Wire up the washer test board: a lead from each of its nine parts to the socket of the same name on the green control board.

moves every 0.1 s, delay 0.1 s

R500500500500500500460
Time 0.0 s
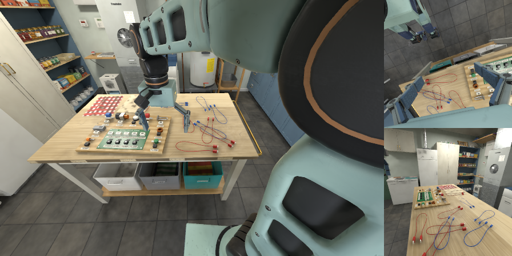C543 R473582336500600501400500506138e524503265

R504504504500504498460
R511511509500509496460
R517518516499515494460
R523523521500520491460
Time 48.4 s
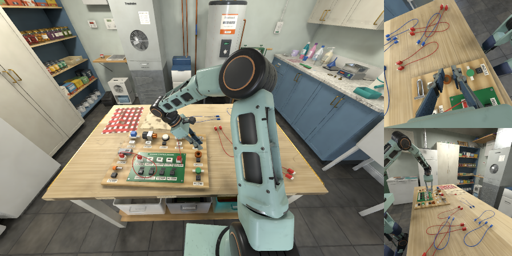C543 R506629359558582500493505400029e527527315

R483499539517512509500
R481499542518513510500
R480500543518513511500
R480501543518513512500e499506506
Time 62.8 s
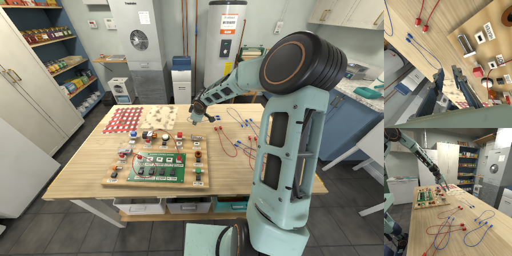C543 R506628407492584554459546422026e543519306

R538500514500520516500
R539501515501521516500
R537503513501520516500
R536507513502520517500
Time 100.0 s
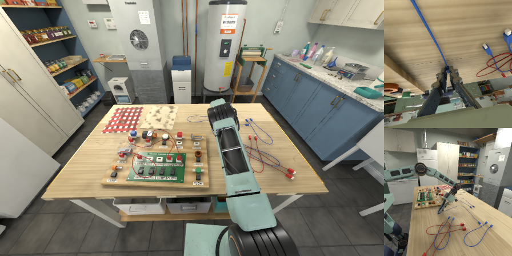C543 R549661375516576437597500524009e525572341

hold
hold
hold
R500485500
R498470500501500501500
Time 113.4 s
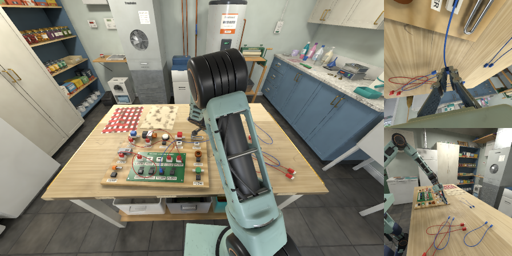C543 R536643389549580535448495585009e509523306

R453464478498503513500
R453465479498503513500
R452464479498503513500
R451464478498503513500
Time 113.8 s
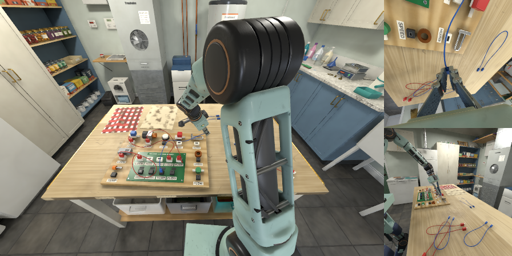C543 R515626380534589532454486588009e515512292

R452465478498503513500
R452466478497504513500
R451467478497504513500
R449467478497503514500
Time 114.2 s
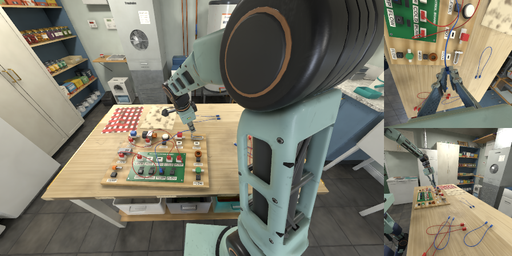C543 R495611370518594528461480590009e519507281

R450468477497503513500
R449468477497504513500
R449470477496503513500
R448470477496503514500
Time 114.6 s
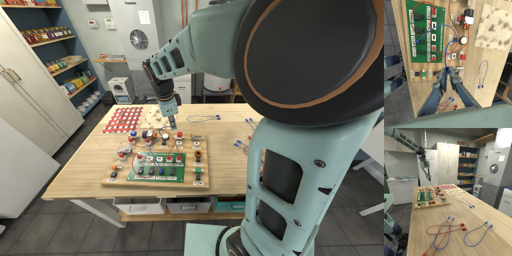C543 R473597360500597524470477593009e521505274

R449471477496503513500
R448473477496503513500
R447476477496504514500
R444483476496504515500
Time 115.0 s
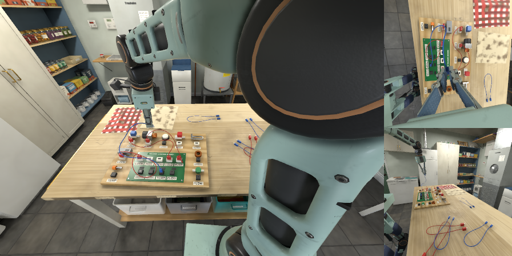C543 R450584350482597519479478595009e520505272

R444493477495504516500
R444509480494504518500
R447524483493504518500
R455539488494504517500
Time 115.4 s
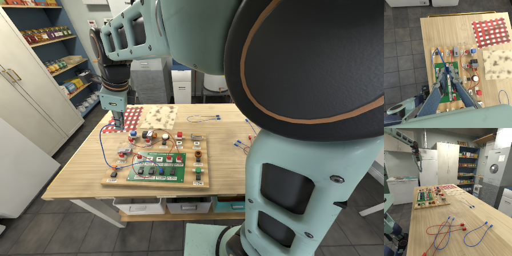C543 R426581340461591513490481598009e517505273

R463549492494504516500
R471555496494503515500
R476558498495503513500
R478560499495503512500e496522550
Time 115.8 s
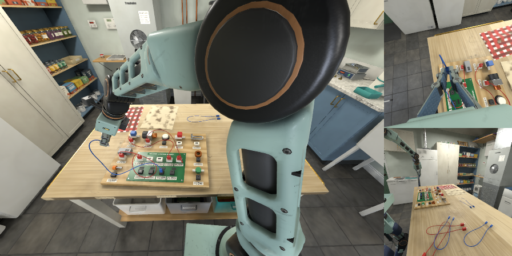C543 R408600335442581507498490599009e512509281

R479559499495502511500
R482556500496502511500
R484553500496502510500
R490543500
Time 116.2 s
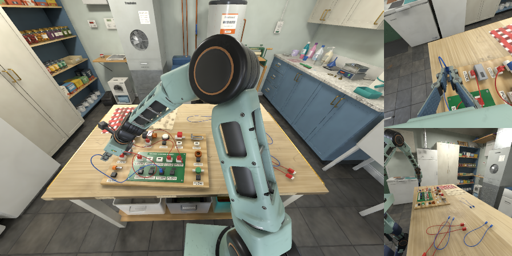C543 R398625334429571504503497600009e512522306

R497533501499500503500
R500524499
R501514500
R501507500
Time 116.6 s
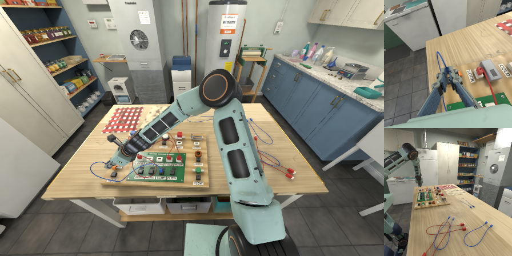C543 R395641334425566503504500600009e517541326

hold
hold
hold
R502504497501500500500
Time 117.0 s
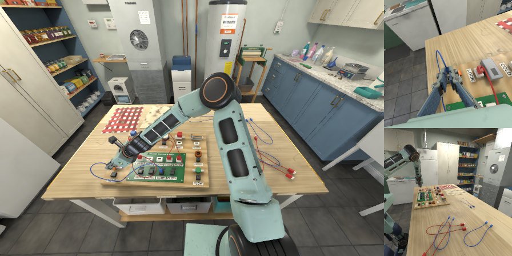C543 R395642335425566503504500600009e517542327

R504507495
R505509494501500501500
R504509495
R502509496
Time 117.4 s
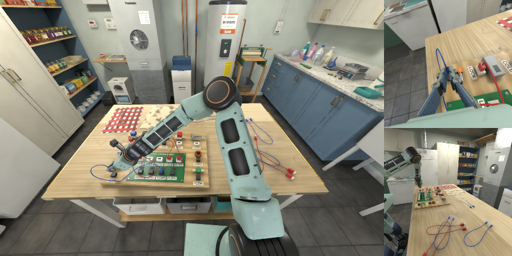C543 R397646332425566504504499600009e520546330

R501509498
R501509499
R500507500
R500506500
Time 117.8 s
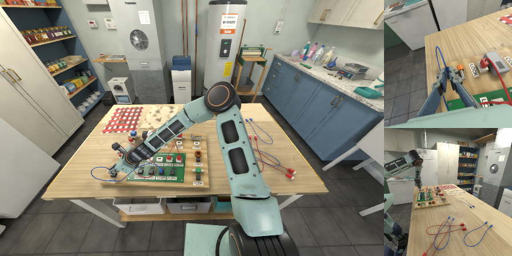C543 R397649332425566504504499600009e521551333

R500505500
R500505500
R500507500
R500509500
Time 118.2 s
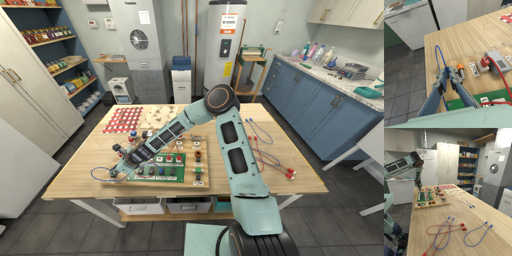C543 R397651332424565504503498600009e521554334

R500512500
R500514500
R500515500
R500513500
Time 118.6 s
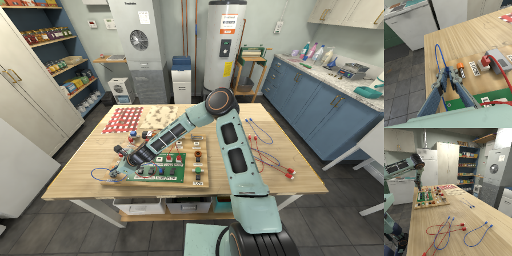C543 R397653332424565504503498600009e522558336

R500512500
R500508500
R500503500
R500502500500500498500
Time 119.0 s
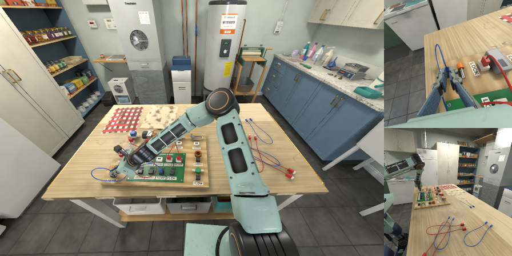C543 R397653332424565504503498600009e522558336

hold
hold
R500500500500500500500
hold
hold
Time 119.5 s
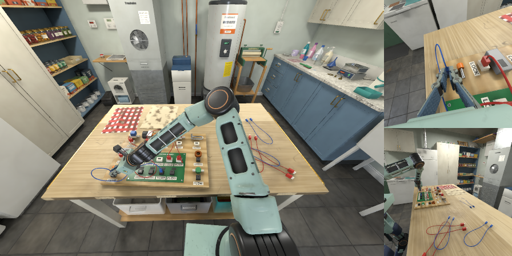C543 R397652332424565504503498600009e522556335

hold
R500500500500500500512
hold
hold
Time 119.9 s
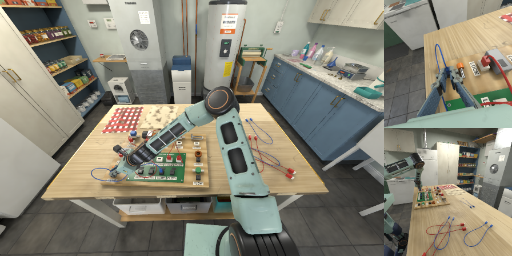C543 R397652332424565504503498600016e522556335

hold
R504497500
R515487500500500499500
R523473500
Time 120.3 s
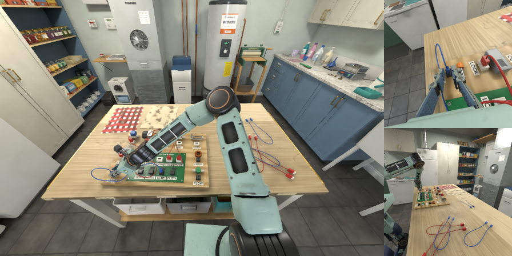C543 R399651331425566504503498600021e523556335

R523457500501499499500
R525452505504498498500
R534460514510495496500
R545472523515493495503
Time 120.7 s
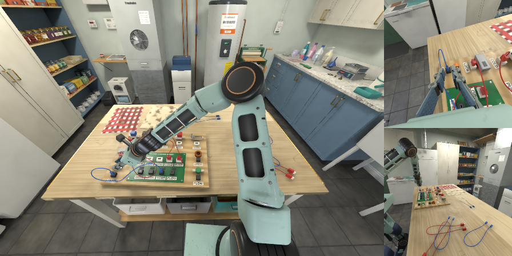C543 R410633333426567506501493600021e530535324

R552486529516492494500
R555497531515492494500
R558501533516492493500
R558500532516492493500
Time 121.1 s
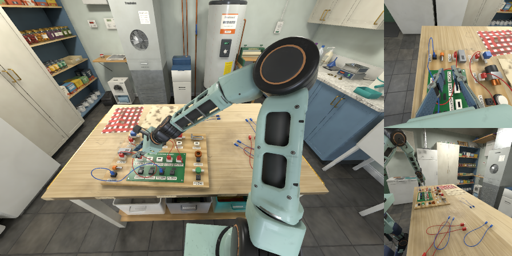C543 R433628346431571514488470595024e541522310

R557500532516492493500
R556500532515492492500
R556500532514492492500
R557500532515492491500
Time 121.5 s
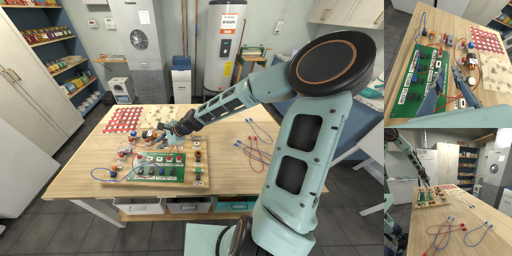C543 R458628359437574523473451583024e554520303

R557500532515492491500
R556500531514492491500
R555501530514492491500
R556500532514492490500
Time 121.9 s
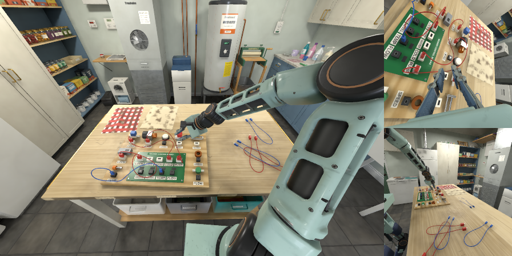C543 R483628373443576531456440567024e564520298

R558500532514492490500e523509494
R556501531513492490500e524511495
R556502531513492490500
R557502532513492489500
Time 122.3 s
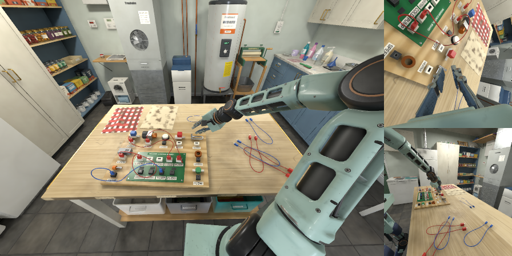C543 R508628387450577540439436547024e575524295

R557502532513492489500
R558503532513492488500
R556504531513493488500
R556504532512493488500
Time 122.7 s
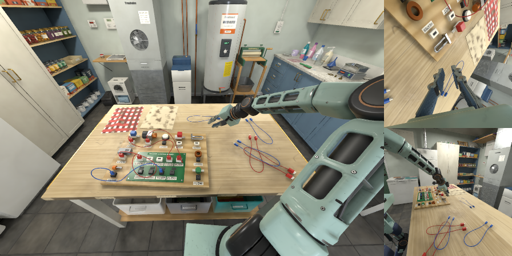C543 R533629401457576549424440526024e584530294

R557505532512492488500
R558506531512492488500
R557507531512493487500
R555507531511493487500
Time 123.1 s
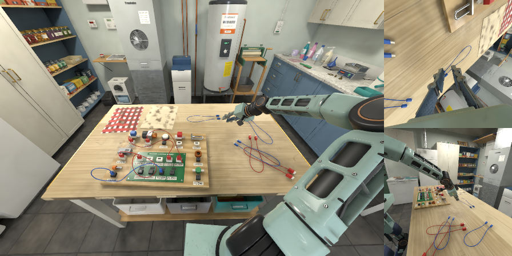C543 R558631414463574557412452505024e594541296

R555507531511493487500
R556508531511493486500e517536507
R556508531511494486500
R557508532511494486500
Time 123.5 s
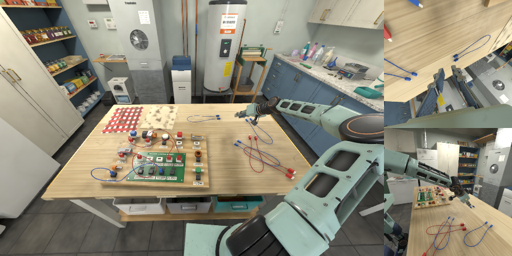C543 R583635428471570565405472488024e602555299

R554508531510493486500
R551511530510494486500
R544519527508495488500
R529524520506497492500
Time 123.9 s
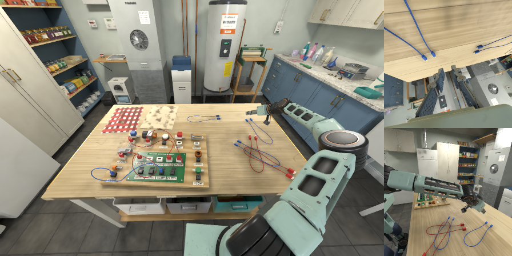C543 R606640441477566572403493475024e604574305

R513524512
R503519506502501498500
R499509503
hold
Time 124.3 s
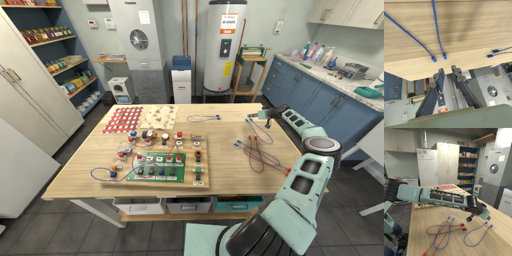C543 R612649446480564574404500473024e602587311

hold
hold
R500511503
R500523506
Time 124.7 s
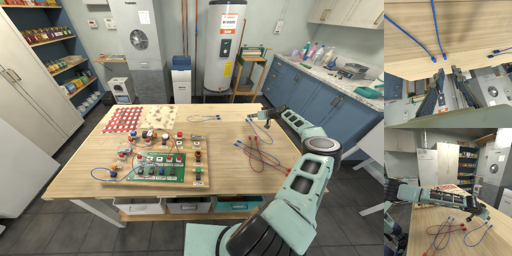C543 R612649446480564574403500474024e602587311

R498528507
R498523506
R499516504
R500511502500500500500
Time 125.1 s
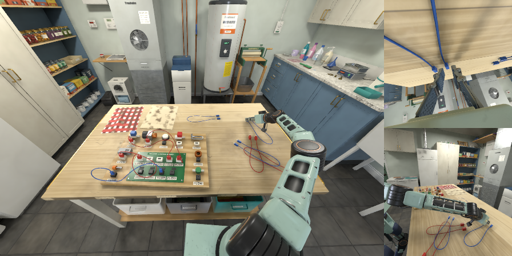C543 R611660449480564574404500474024e599595315

R501505501
R500502500
hold
R500500500500500500476
R500500500
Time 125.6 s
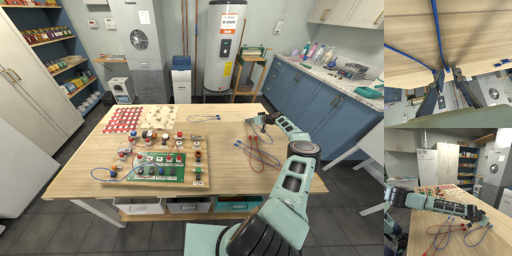C543 R611662449480564574404500473024e598597316

hold
hold
hold
hold
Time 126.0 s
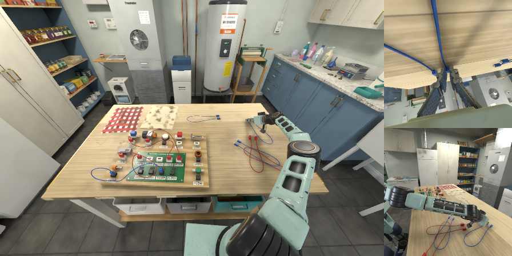C543 R611662449480564574404500473009e598597316

hold
hold
R500484500
R498468499
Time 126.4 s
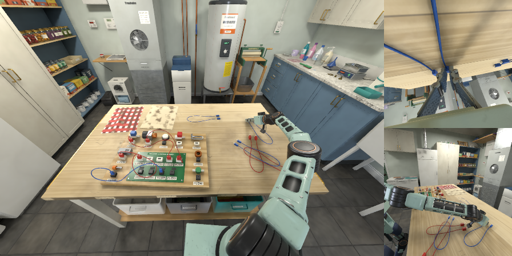C543 R611662449480564574404500473009e598597316

R486461491498498495500
R471466482496496491500
R458474473495495488500e502432481
R451482467494494486500e488429487
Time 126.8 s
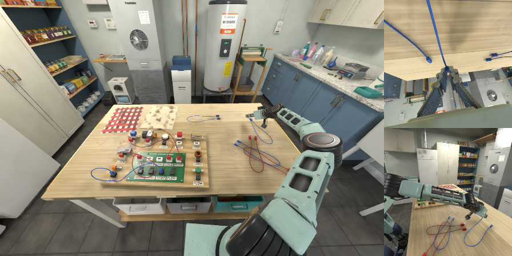C543 R605648445483567572404506471009e601579311

R447487464493494485500
R446488463492494485500
R445488463491493485500
R447488465490493486500
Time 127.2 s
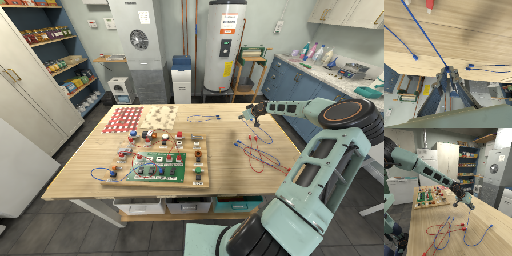C543 R584641430493575566410524463009e590547307

R446487464490493486500
R446487464491493486500
R444488464491492486500e444468491
R444489464490492486500e452476490
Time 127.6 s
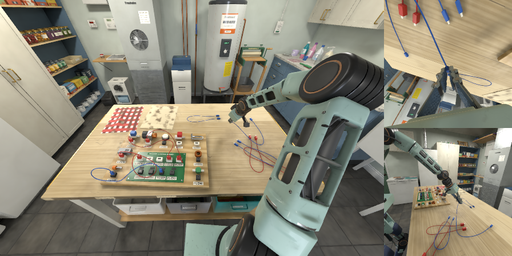C543 R561635414504583556421537451009e563525305

R444491464489492486500e458482490
R444492464489492486500e464487492
R443493464489492486500e468491494
R443494464489492487500e472495497
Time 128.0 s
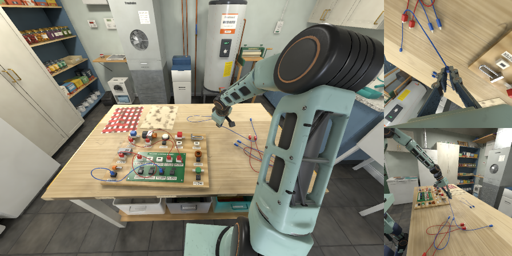C543 R538630398516588545436544438009e545516300

R443495463488492487500
R443496463488491488500
R443497464488491488500
R442498463487492488500
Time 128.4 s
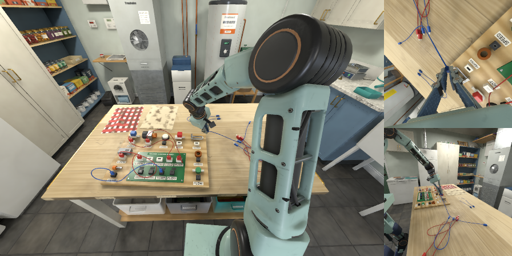C543 R515628383529590534452544424009e533514299

R443499463487492488500
R444500463487492489500
R446501464488492490500
R446501463487493490500
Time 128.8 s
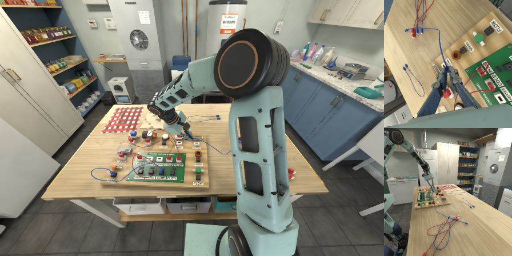C543 R491627367541588522469536412009e520519304

R446501463487493490500e461528518
R447502464487493491500
R446502464486493491500
R447502464486493491500
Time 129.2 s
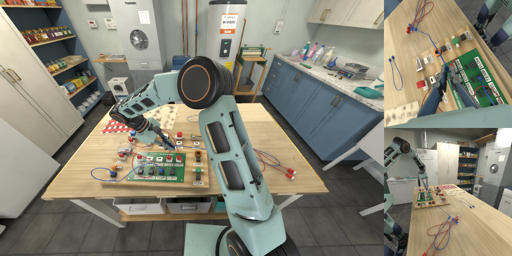C543 R467627350553584510483522404009e502530311

R449507465487493492500
R454514469488494493500
R470523479491496495500
R487531491
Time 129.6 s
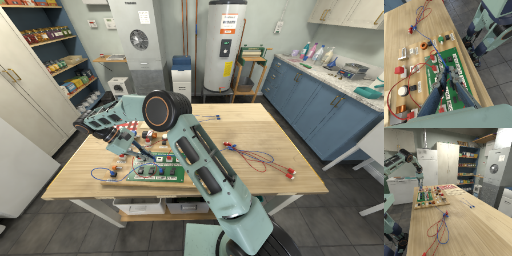C543 R445630336562578499495503400009e481548312

R498526499499500500500
R501516501
R500507500
hold
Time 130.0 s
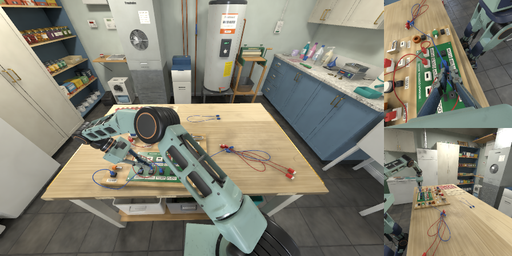C543 R442640333564576497496499400009e476556313

hold
hold
hold
R498503503499500500500
R495506505
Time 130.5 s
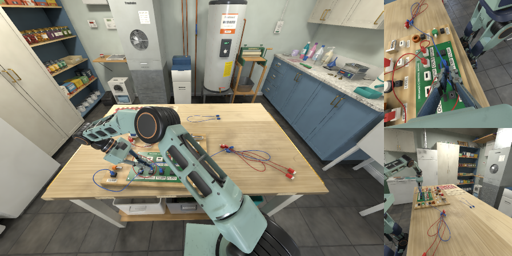C543 R442641333564577497496499400009e476556313

R493507505498500499500
R493507504498499499500
R495509504
R497509503499500500500
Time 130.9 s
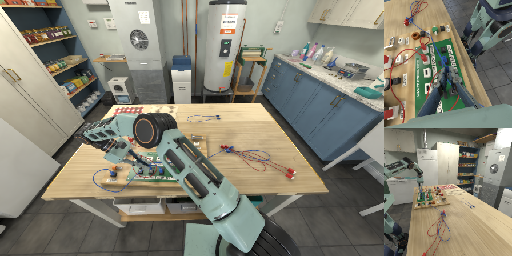C543 R439644335565576495497496400009e473562313

R499507501
R500506500
R500506500
R500505500
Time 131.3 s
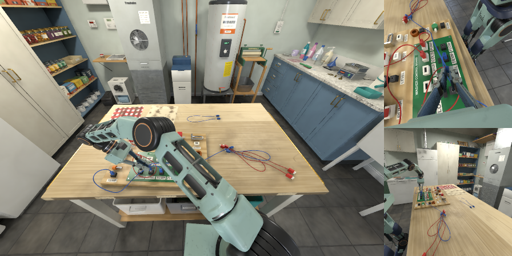C543 R438647336565576494496496400009e471565313

R500505500
R500507500
R500510500
R500511500
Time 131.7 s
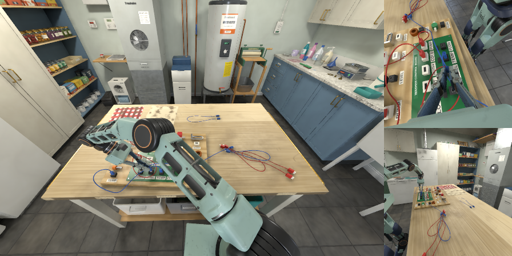C543 R438649336565576495497496400009e471566313

R500513500e503506504
R500514500
hold
hold
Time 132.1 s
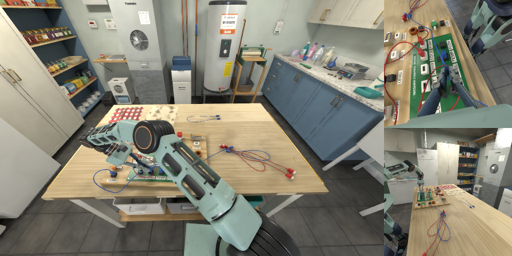C543 R438650336566575495496496400009e470568314

R500507500
R500503500
R500502500
hold
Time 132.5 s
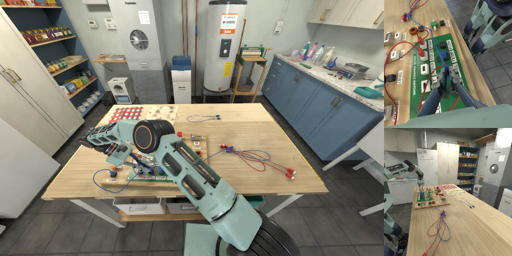C543 R438650336565576495496496400009e470568314

R500502500
hold
R500500500500500500500
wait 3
R500500500500500500512
hold
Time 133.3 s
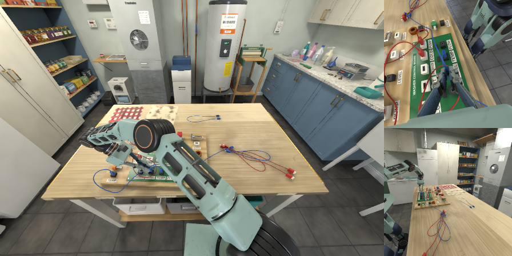C543 R438650336565576495497496400009e471567314

hold
hold
R499500500
R492491501
